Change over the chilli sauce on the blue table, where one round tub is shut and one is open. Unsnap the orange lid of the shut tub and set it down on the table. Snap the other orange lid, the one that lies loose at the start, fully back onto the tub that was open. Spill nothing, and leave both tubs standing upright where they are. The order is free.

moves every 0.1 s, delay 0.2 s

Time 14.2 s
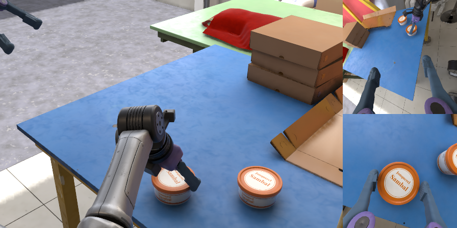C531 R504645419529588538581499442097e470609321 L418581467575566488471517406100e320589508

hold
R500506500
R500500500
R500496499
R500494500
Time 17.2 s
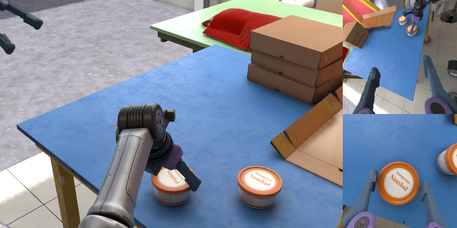C531 R504645419529588537581498442100e470609322 L418581467574566488470517406100e320589508

hold
hold
hold
hold
R500489500
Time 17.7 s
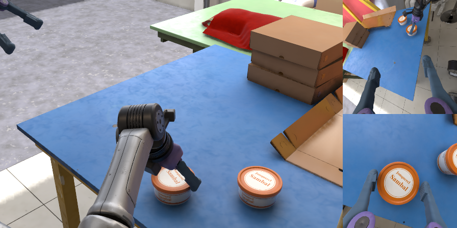C531 R504645419529588537581498442100e470609322 L418581467574566488470517406100e320589508

R502479500
R516477499500499500500
R531482499500498501500
R542490499500498501500
R547497500501497500500
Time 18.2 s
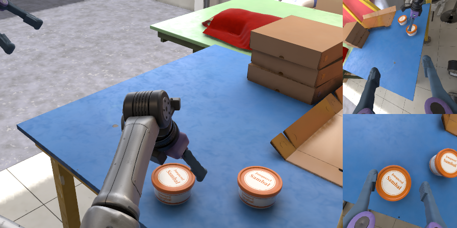C531 R511636418528589537582498443100e473605323 L418581467574566488470517406100e320589508

R550501499501497500500
R551502498500497500500
R550502499
R548501499500498499500
R540501499501498499500
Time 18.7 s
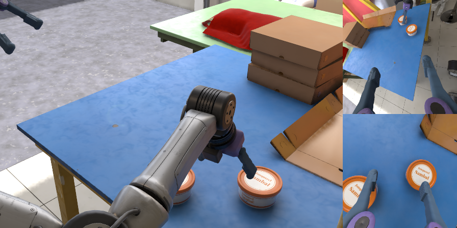C531 R538636418524589539585500447100e477600334 L418581467574566488471517406100e320589508

R529501500
R517501500500499499500
R508500500
R503500500
hold
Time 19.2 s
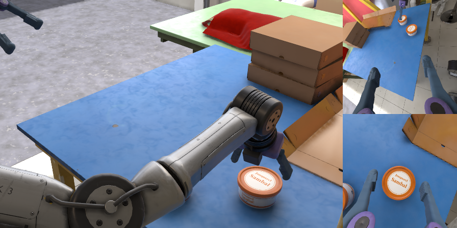C531 R551636417523588541586500450100e478596343 L418581467574566488471517406100e320589508

R501501500
hold
hold
hold
R499508498
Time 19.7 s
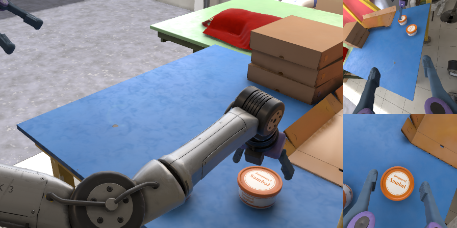C531 R552636417524588541586500450100e478596344 L418581467574566488470517406100e320589508

R499515496
R499516497
R500513498
R500511500
R500509500
